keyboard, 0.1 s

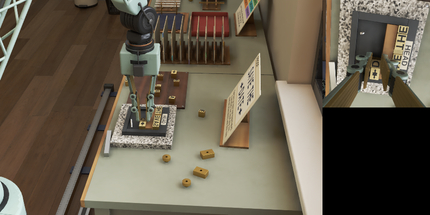R -79 863 1405, 0 100 0, 100 0 -9, 20. Base. Camera 923, -1 51 86, 100 2 0

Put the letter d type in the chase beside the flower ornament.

> x10
